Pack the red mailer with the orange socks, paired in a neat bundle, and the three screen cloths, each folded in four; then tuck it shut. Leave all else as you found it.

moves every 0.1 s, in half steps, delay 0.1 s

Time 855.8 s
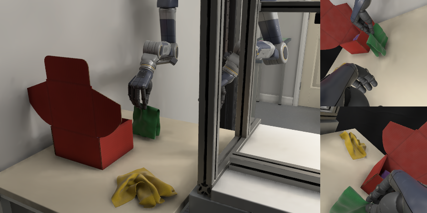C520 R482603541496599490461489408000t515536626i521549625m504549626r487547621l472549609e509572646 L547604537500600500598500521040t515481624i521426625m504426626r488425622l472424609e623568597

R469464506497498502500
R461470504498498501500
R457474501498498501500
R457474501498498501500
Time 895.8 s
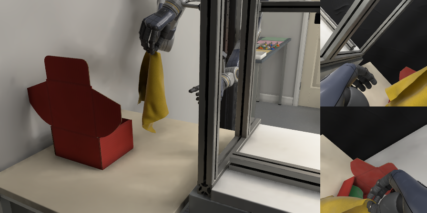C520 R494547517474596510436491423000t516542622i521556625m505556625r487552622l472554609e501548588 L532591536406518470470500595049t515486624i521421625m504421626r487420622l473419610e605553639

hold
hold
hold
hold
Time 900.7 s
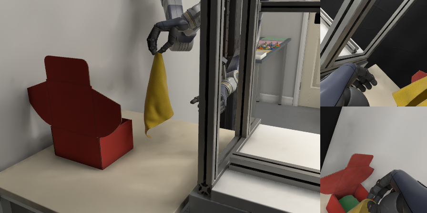C520 R497548514461589479408460502000t515542622i521556625m505556625r487552622l472554609e521550591 L532595519409524468467500594045t515483624i521423625m504423626r487422622l473420610e600562628

hold
hold
hold
hold
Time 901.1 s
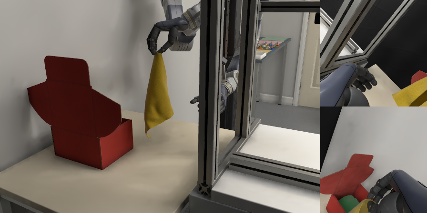C520 R497548514461589479408460502000t515542622i521556625m505556625r487552622l472554609e521550591 L532596519409524468467500594045t515483624i521423625m504423626r487422622l473420610e600562628

hold
hold
hold
hold
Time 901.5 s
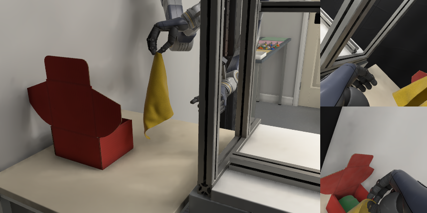C520 R497548514461590479408460502000t515542622i521556625m505556625r487552622l472554609e521550591 L532596519409524468467500594045t515483624i521423625m504423626r487422622l473420610e600562628

hold
hold
hold
hold
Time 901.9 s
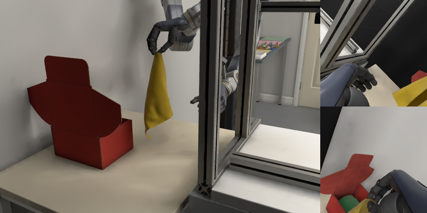C520 R497548514461590479408460502000t515542622i521556625m505556625r487552622l472554609e521550591 L532596519409524468467500594045t515483624i521423625m504423626r487422622l473420610e600562628

hold
hold
hold
hold
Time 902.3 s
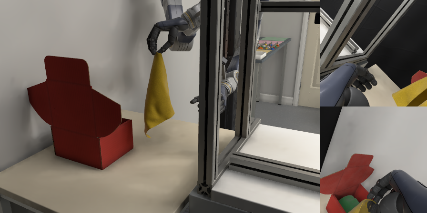C520 R497548514461590479408460502000t515542622i521556625m505556625r487552622l472554609e521550591 L532596519409524468467500594045t515483624i521423625m504423626r487422622l473420610e600562628

hold
hold
hold
hold
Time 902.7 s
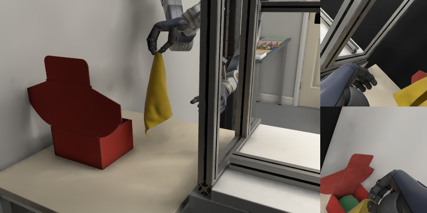C520 R497548514461590479408460502000t515542622i521556625m505556625r487552622l472554609e521550591 L532596519409524468467500594045t515483624i521423625m504423626r487422622l473420610e600562628

hold
hold
hold
hold
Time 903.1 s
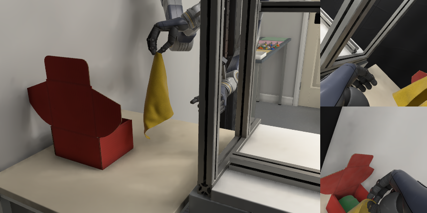C520 R497548514461590479408460502000t515542622i521556625m505556625r487552622l472554609e521550591 L532596519409524468467500594045t515483624i521423625m504423626r487422622l473420610e600562628

hold
hold
hold
hold
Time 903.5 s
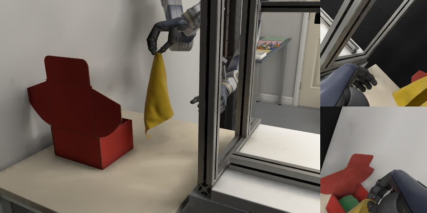C520 R497548514461590479408460502000t515542622i521556625m505556625r487552622l472554609e521550591 L532596519409524468467500594045t515483624i521423625m504423626r487422622l473420610e600562628

hold
hold
hold
hold
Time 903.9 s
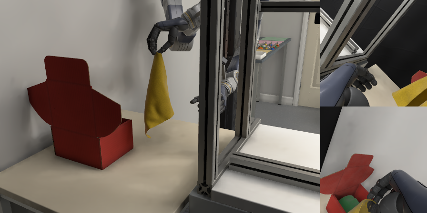C520 R497548514461590479408460502000t515542622i521556625m505556625r487552622l472554609e521550591 L532596519409524468467500594045t515483624i521423625m504423626r487422622l473420610e600562628

hold
hold
hold
hold
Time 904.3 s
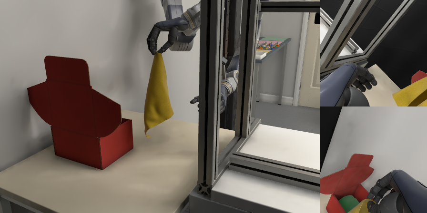C520 R497548514461590479408460502000t515542622i521556625m505556625r487552622l472554609e521550591 L532596519409524468467500594045t515483624i521423625m504423626r487422622l473420610e600562628

hold
hold
R499500503507494501500
R497500504515490503500 L499500503500502500500
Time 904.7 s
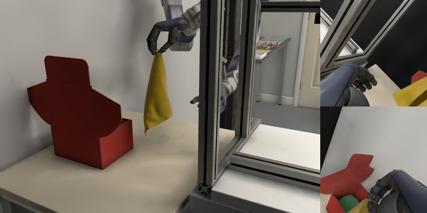C520 R497548514461590479408460501000t515542622i521556625m505556625r487552622l472554609e521550591 L532596519409524468467500594045t515483624i521423625m504423626r487422622l473420610e600562628

R496498505519488505500 L499500503498504501500
R496498505521488504500 L502498503498504501500
R497498504520488503500 L502498503500504500500
R497498504518490504500 L500498504500504500500
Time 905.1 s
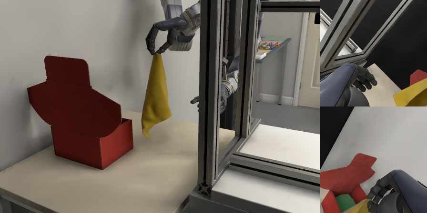C520 R496548515460591489410459487000t515542622i521556625m505556625r487552622l472554609e520550590 L532596519408524470469500595045t515483624i521423625m504423626r487422622l473420610e602562627

R497498504519490505500
R496498505519488505500 L499498503499504503500
R496498505518488504500
R497500504518488504500 L500500504500504500500
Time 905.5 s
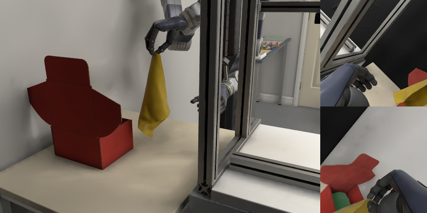C520 R496548515457590499413458473000t515542622i521556625m505556625r487552622l472554609e519549590 L532595519407523472472500596045t515483624i521423625m504423626r487422622l473420610e604563626

R497500504520488503500 L501500506500504500500
R497500504520490503500 L500498504500504500500
R497498504519490505500 L501498502500504500500
R496498505519488505500 L501498502498504501500
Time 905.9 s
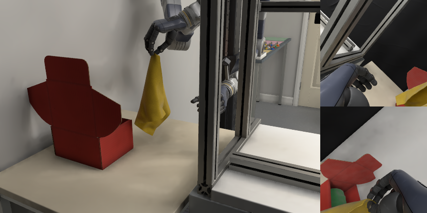C520 R495548516454589508417461460000t515542622i521556625m505556625r487552622l472554609e518548589 L532595520406523475475500597045t515483624i521423625m504423626r487422622l473420610e607563625

R496500505518488504500 L500500504498504501500
R496500505518488504500 L500500504500504500500
R497500504518488504500 L500498504500504500500
R497500504518490504500 L500498504
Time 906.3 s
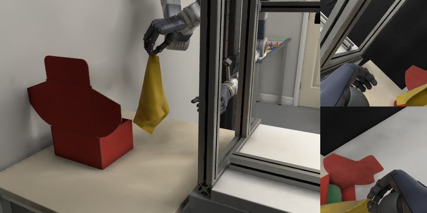C520 R494548517450585517423465447000t515542622i521556625m505556625r487552622l472554609e517548588 L532596520405523478477500597045t515483624i521423625m504423626r487422622l473420610e609564623

R497500504521490504500 L500500504501504502500
R497498504521488504500 L500500504501504502500
R497498504518488504500 L499498503498504501500
R497500506518488504500 L500498504498504501500
